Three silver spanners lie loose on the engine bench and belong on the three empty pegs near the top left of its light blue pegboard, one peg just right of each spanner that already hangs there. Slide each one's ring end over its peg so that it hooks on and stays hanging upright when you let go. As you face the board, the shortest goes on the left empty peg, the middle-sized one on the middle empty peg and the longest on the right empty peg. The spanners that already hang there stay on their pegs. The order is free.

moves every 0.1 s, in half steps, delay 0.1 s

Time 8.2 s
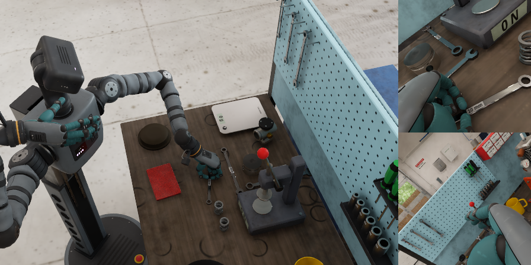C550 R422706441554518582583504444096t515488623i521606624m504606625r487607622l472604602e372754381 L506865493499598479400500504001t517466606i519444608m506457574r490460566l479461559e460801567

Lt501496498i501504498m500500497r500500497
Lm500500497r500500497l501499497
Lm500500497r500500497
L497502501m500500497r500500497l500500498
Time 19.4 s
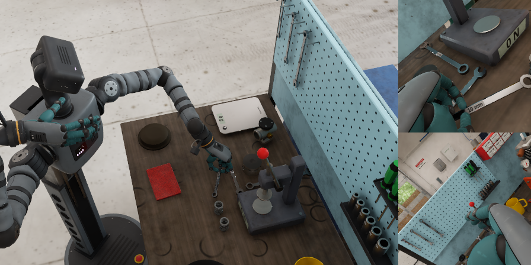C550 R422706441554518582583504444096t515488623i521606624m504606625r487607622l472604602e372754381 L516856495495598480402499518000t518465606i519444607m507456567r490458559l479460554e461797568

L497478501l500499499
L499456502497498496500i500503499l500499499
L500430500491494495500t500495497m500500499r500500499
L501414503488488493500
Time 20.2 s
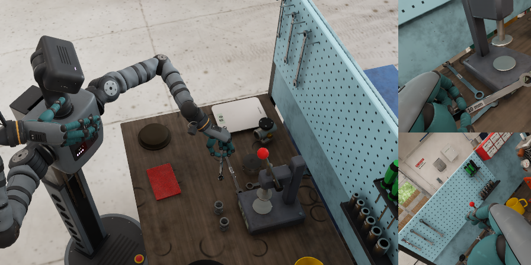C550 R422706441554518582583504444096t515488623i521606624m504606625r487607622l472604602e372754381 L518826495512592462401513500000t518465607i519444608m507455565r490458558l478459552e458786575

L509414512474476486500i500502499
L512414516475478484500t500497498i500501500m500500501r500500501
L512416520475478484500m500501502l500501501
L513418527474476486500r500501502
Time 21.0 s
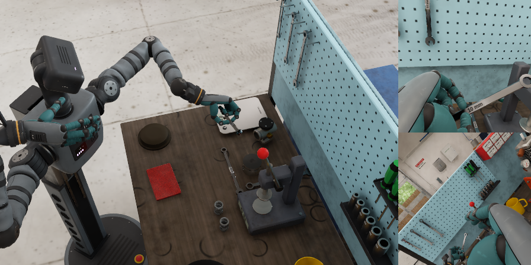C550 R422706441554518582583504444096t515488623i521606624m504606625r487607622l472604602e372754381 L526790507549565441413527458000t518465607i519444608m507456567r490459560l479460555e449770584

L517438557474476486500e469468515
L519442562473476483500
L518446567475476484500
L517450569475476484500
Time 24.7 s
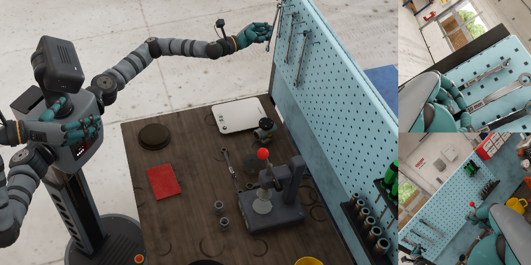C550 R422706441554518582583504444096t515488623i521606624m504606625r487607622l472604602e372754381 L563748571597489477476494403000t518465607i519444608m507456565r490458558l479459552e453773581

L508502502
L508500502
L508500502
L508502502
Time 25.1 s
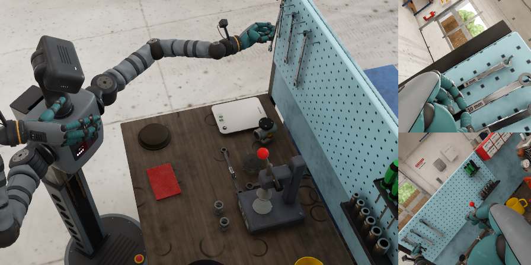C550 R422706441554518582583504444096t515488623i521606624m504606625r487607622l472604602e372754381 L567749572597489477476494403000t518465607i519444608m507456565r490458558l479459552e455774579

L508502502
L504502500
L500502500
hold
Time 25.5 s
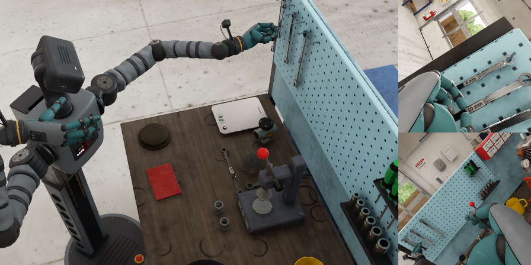C550 R422706441554518582583504444096t515488623i521606624m504606625r487607622l472604602e372754381 L568750572597489477476494403000t518465607i519444608m507456565r490458558l479459552e456774578

hold
hold
Lt500497499i500502500
Lt501500500i500501500
Lt500501500i500499500
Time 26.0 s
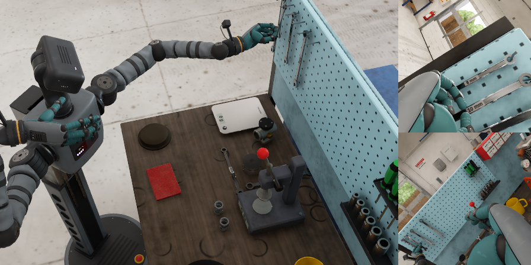C550 R422706441554518582583504444096t515488623i521606624m504606625r487607622l472604602e372754381 L568750572597489477476494403000t518465607i519444608m507456565r490458558l479459552e456774578

Lt500502500i500498500
Lt500503500i500497499
Lt500503500i500497500
Lt500506500i499492500m500501503r500501502l500501502
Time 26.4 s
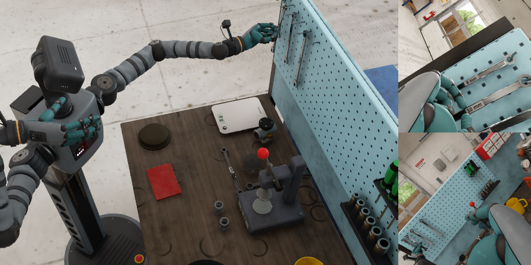C550 R422706441554518582583504444096t515488623i521606624m504606625r487607622l472604602e372754381 L568750572597489477476494403004t518468607i519442608m507456565r490458558l479459552e456774578

Lt500504500m500500506r500501505l501502503
Lm500500506r500501504l501503503
Lm500500505r499500503l501502503
Lr500500502l500500502
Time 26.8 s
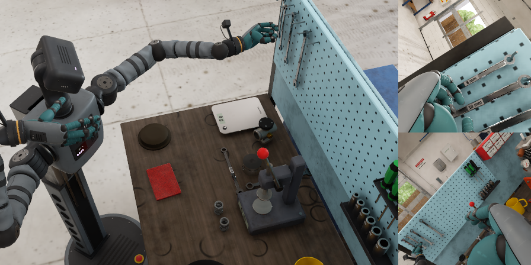C550 R422706441554518582583504444096t515488623i521606624m504606625r487607622l472604602e372754381 L568750572597489477476494403011t518472607i518434608m507456572r490459562l479462556e456774578

Lm499500502r500500502l500500502
Lr500500502
Lm500500501l500500501
Lr500501501l500499501
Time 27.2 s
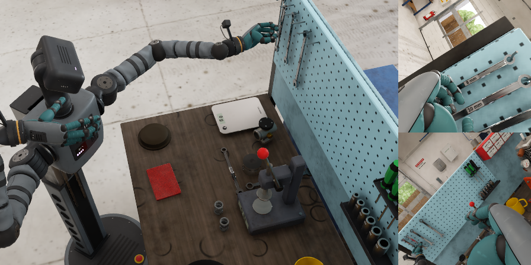C550 R422706441554518582583504444096t515488623i521606624m504606625r487607622l472604602e372754381 L568750572597489477476494403012t518472607i518434608m506457574r490459565l479462558e456774578

Lr500501501
Ll500499501
hold
hold
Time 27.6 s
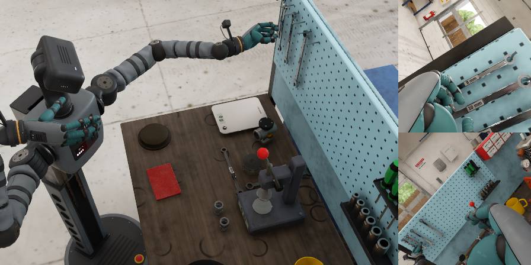C550 R422706441554518582583504444096t515488623i521606624m504606625r487607622l472604602e372754381 L568750572597489477476494403012t518472607i518434608m506457574r490460566l479461559e456774578

hold
L486502492
L473508483501500503500
L456520467506502510500
L442530452509506516500
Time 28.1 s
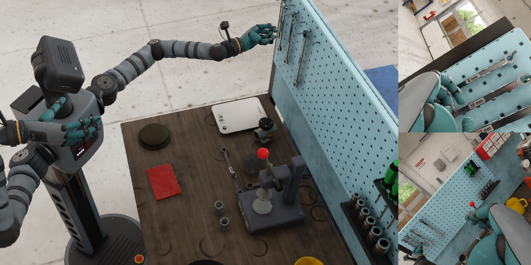C550 R422706441554518582583504444096t515488623i521606624m504606625r487607622l472604602e372754381 L565752570597491477476494403012t518472607i518434608m506457574r490460566l479461559e453773581

L437536436513508523500
L440544426516510529500
L447548421517510532500
L453552420517510532500
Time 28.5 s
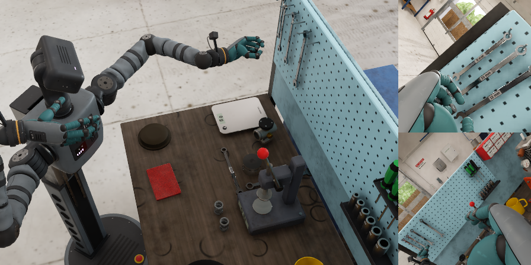C550 R422706441554518582583504444096t515488623i521606624m504606625r487607622l472604602e372754381 L553760557596508472472499404012t518472607i518434608m506457574r490460566l479461559e448771584

L458556418517510532500
L459560421517510532500
L460564424518510530500
L462568427518512530500
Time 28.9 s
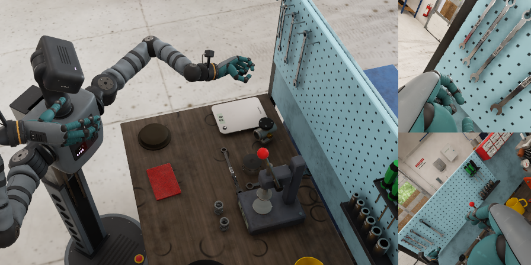C550 R422706441554518582583505444096t515488623i521606624m504606625r487607622l472604602e372754381 L544774540589534468465503406012t518472607i518434608m506457574r490460566l479461559e452773582

L463572434517510532500
L463578442517510532500e533516472
L463584450515510531500e527512476
L464588462515510531500
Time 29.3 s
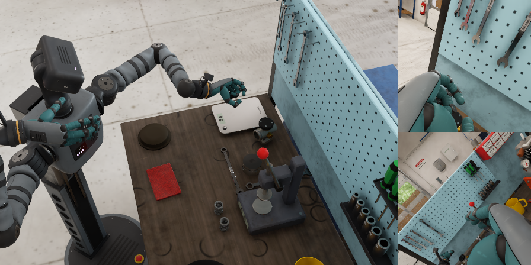C550 R422706441554518582583504444096t515488623i521606624m504606625r487607622l472604602e372754381 L535793524573560468456506410012t518472607i518434608m506457574r490460566l479461559e460777575

L464592474517510532500
L466596484517510532500
L466598495515510531500
L469600503516510529500
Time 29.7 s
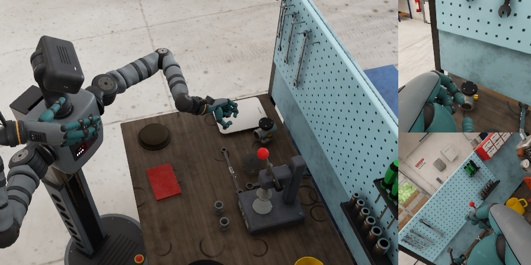C550 R422706441554518582583504444096t515488623i521606624m504606625r487607622l472604602e372754381 L527815519554579472448505415012t518472607i518434608m506457574r490460566l479461559e462781573

L471600512518510530500
L475600516517508532500
L481594515516508529500
L486588513513508525500e510516485
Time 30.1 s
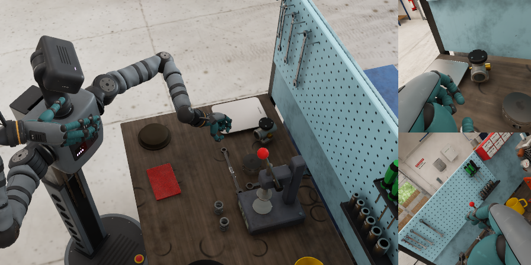C550 R422706441554518582583504444096t515488623i521606624m504606625r487607622l472604602e372754381 L520838522533592480441503419012t518472607i518434608m506457574r490460566l479461559e462785571

L490578510511506522500
L494562506508504515500
L494542503506504510500
L496522503
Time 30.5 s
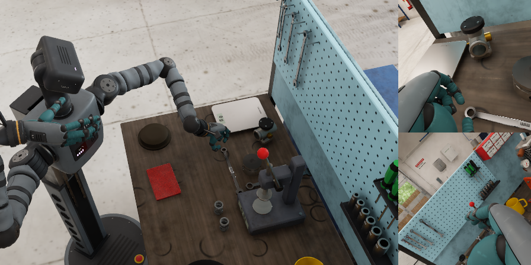C550 R422706441554518582583504444096t515488623i521606624m504606625r487607622l472604602e372754381 L518854524518597486437500422012t518472607i518434608m506457574r490460566l479461559e464789568

L497508501
L497502501500500500500
hold
hold
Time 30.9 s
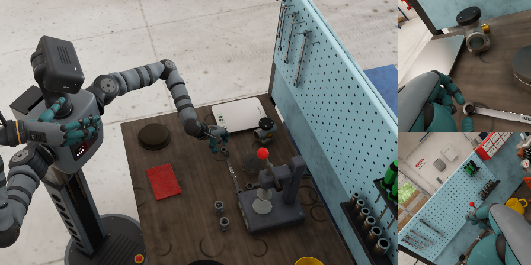C550 R422706441554518582583504444096t515488623i521606624m504606625r487607622l472604602e372754381 L518856524516598487437500422012t518472607i518434608m506457574r490460566l479461559e464789568

L498498499
hold
hold
L500498500
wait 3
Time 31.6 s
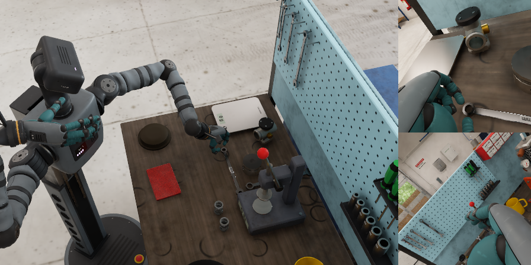C550 R422706441554518582583504444096t515488623i521606624m504606625r487607622l472604602e372754381 L518856524517598487437500422012t518472607i518434608m506457574r490460566l479461559e464789568

L497506501
L497516501
L496526500
L496530500502500501500
L497528501
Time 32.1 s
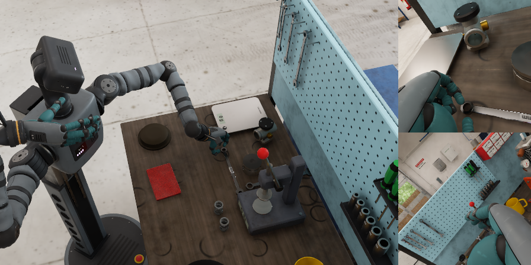C550 R422706441554518582583504444096t515488623i521606624m504606625r487607622l472604602e372754381 L518861524516598487437500422012t518472607i518434608m506457574r490460566l479461559e465791567

L497522501
L497514501
L498508499
hold
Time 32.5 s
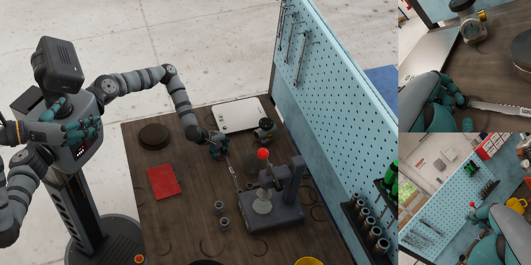C550 R422706441554518582583504444096t515488623i521606624m504606625r487607622l472604602e372754381 L518865524516598487437500422012t518472607i518434608m506457574r490460566l479461559e465793566

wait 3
L497500501
hold
hold
L497502501
hold
L494500503500502500500
L488500505500506500500
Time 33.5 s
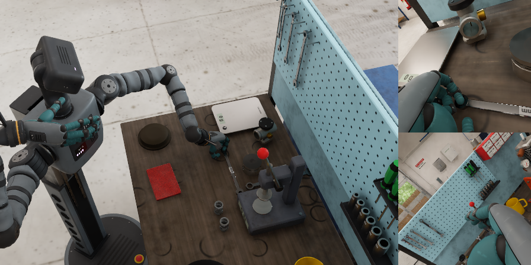C550 R422706441554518582583504444096t515488623i521606624m504606625r487607622l472604602e372754381 L518865524516598487437501422012t518472607i518434608m506457574r490460566l479461559e465793566

L480502512500512500500
L469502520498518499500
L459502526500524500500
L455502528499528502500
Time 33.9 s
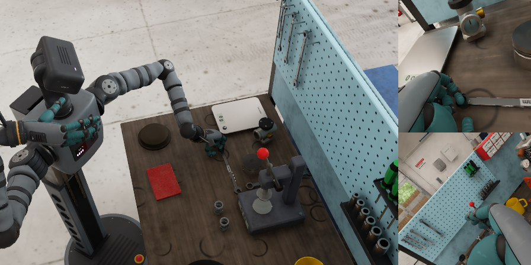C550 R422706441554518582583504444096t515488623i521606624m504606625r487607622l472604602e372754381 L512865528515598486427501432012t518472607i518434607m506457574r490460566l479461559e460789572

L453504529499528502500i499500501
L456504526500526500500
L464504521499522502500
L474504515499516502500
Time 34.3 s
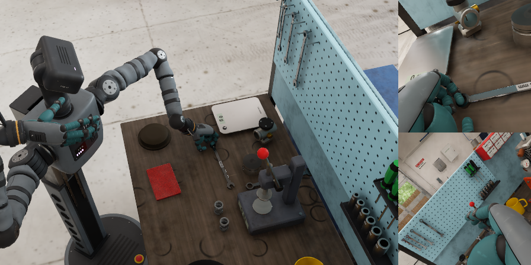C550 R421706441554518582583504444096t515488623i521606624m504606625r487607622l472604602e372754381 L504865533512598483415501447012t518472607i517434608m506457574r490460566l479461559e454782580

L484504509499508502500
hold
hold
hold
L496494498
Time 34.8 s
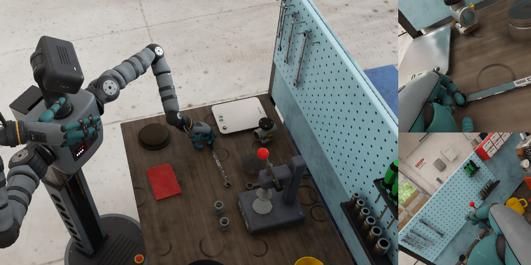C550 R422706441554518582583504444096t515488623i521606624m504606625r487607622l472604602e372754381 L502865534511598482413501450012t518472607i517434608m506457574r490460566l479461559e453781581

L499482493499502502500
L511462479500506500500i500500499
L520448463499508502500
L529444443499512502500
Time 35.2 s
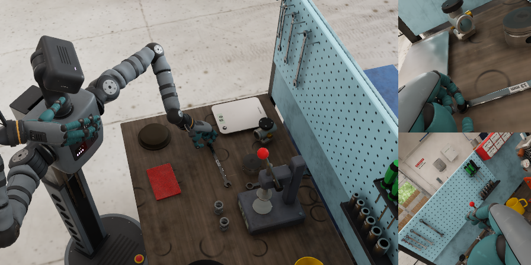C550 R422706441554518582583504444096t515488623i521606624m504606625r487607622l472604602e372754381 L504858530509598482412500453012t518472607i517434608m506457574r490460566l479461559e453780581

L535450428498516504500
L539468423498516504500
L540488426499514502500
L532506437499512502500
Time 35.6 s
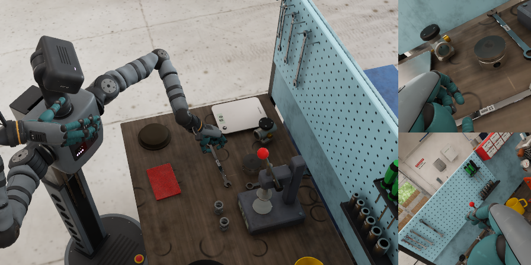C550 R422706441554518582583504444096t515488623i521606624m504606625r487607622l472604602e372754381 L513851513504598480407497464012t518472607i517434607m506457574r490460566l479461559e460785574

L523518453499510502500
L512522474
L503518490498502499500
L499510497
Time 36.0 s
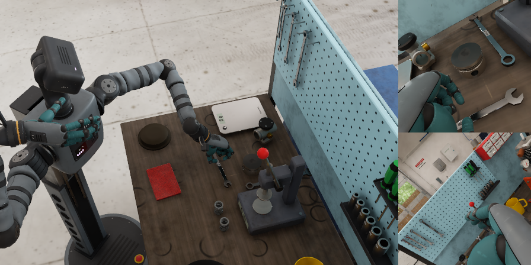C550 R422706441554518582583504444096t515488623i521606624m504606625r487607622l472604602e372754381 L516855507502598480405495468012t518472607i517434607m506457574r490460566l479461559e464789569

hold
hold
hold
L497508501501500498500
L498518499501498498500
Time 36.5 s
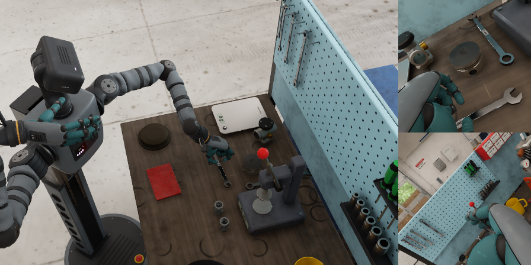C550 R422706441554518582583504444096t515488623i521606624m504606625r487607622l472604602e372754381 L516856506503598479405496468012t518472607i517434607m506457574r490460566l479461559e464790568

L499532497e508510486
L501538498501498498500
L500534500
L497526501
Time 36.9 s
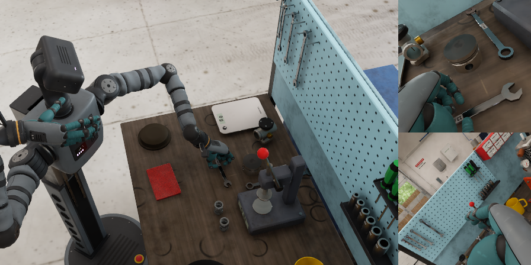C550 R422706441554518582583504444096t515488623i521606624m504606625r487607622l472604602e372754381 L517864506504598480406497467012t518472607i517434607m506457574r490460566l479461559e465793566

L497514501
L498506499
hold
L497500501
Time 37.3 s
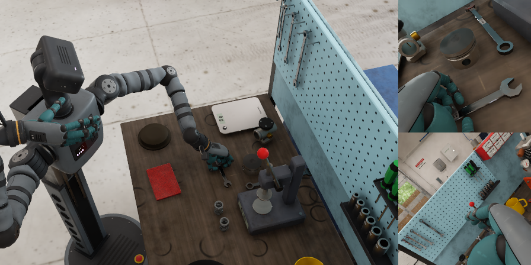C550 R422706441554518582583504444096t515488623i521606624m504606625r487607622l472604602e372754381 L517867506504598480406497467012t518472607i517434607m506457574r490460566l479461559e465794565

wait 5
L499500502
hold
hold
L497500501
Lt499500499
L497502501
Li500500501
L497502501t500498500i500502501
Lt500496501i500504501
Lt500496500i500505500
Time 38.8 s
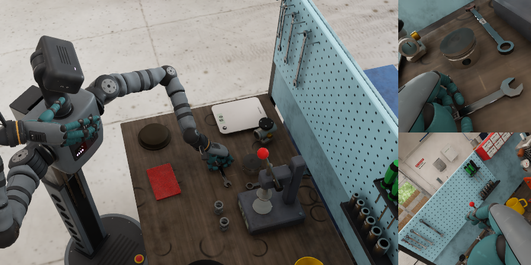C550 R422706441554518582583504444096t515488623i521606624m504606625r487607622l472604602e372754381 L517867506504598480406497467010t517471606i518435608m506457574r490460566l479461559e465794565

Lt500497500i500505500
Lt500498500i500505500
Lt500498500i500504500
Li500504500
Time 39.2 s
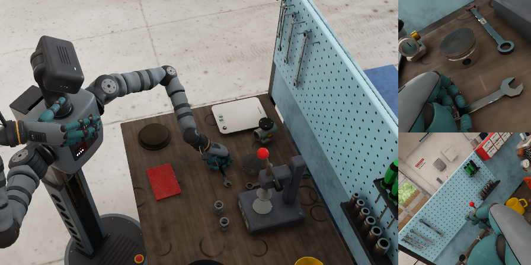C550 R422706441554518582583504444096t515488623i521606624m504606625r487607622l472604602e372754381 L517867506504598480406497467003t517467606i518442608m507457574r490460566l479461559e465794565

L496504500t500501499i500501499
Lt501498498i501503498m500500498r500500498l500500498
Lt501497498i501504498m500500497r500500497l501500497
Li500503499m500500497r500500497
Lt500496499i500504499m500500497r500500497l501499497
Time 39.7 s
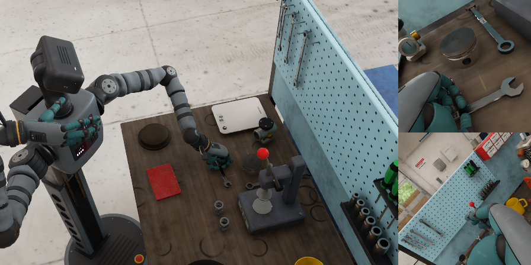C550 R422706441554518582583504444096t515488623i521606624m504606625r487607622l472604602e372754381 L517867506504598480406497467002t518466605i519442607m507457571r490460563l479461557e465794565

Lm500500497r500500497
Li501505499m500500497r500500497l500500498
Lm500500497r500500497l500500498
hold
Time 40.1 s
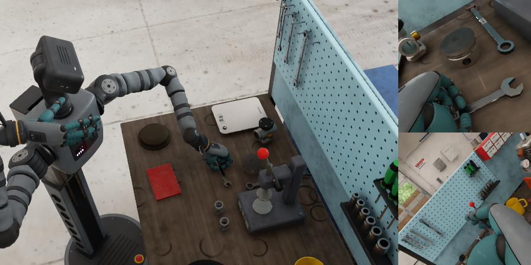C550 R422706441554518582583504444096t515488623i521606624m504606625r487607622l472604602e372754381 L517867506504598480406497467001t518466606i519442607m507456568r490460560l479460554e465794565

Lm500500497r500499498l500499498
hold
L496498498m500500497r500499498l500499498
L496494498
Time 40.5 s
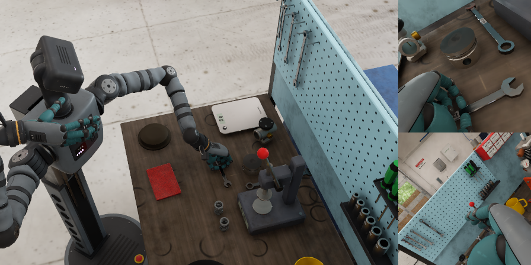C550 R422706441554518582583504444096t515488623i521606624m504606625r487607622l472604602e372754381 L517867506504598480406497467001t518466606i519442608m507456564r490459557l478459552e465794565

L497484501
L499474502t500498499i500503498m500499500r499498500
L498466499t500499499i500501499m500499501r499499501l500500501
L498460499m500500503r500500502l500501502
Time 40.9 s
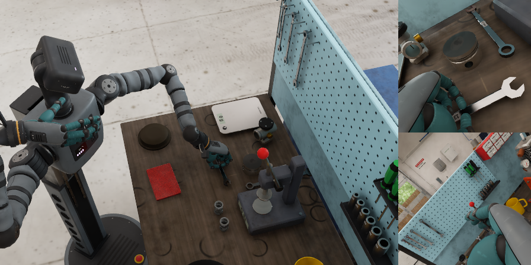C550 R422706441554518582583504444096t515488623i521606624m504606625r487607622l472604602e372754381 L517863506504598480406497467001t518466606i519444607m507456563r490458557l478459551e465793566

L497462501m500500503r500500503l501501503
L497470501t500498499i500502499r500500502
L498484499l501500500
Lt500497499i501503499m500500499r500500499
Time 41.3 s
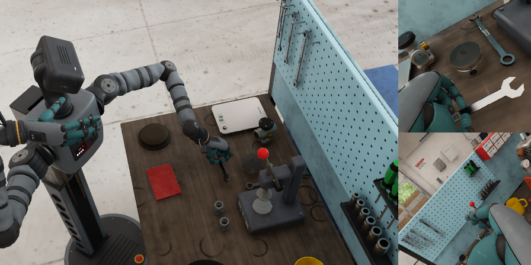C550 R422706441554518582583504444096t515488623i521606624m504606625r487607622l472604602e372754381 L517856506504598480406497467002t518466606i519443607m507456566r490458560l479460554e464790568

Lt500497498m500500498r500499498l500499498
Lt500496498i500504499r500499498
L497496501m500499498r500499498
L499484502t500494497i500505498l500500499
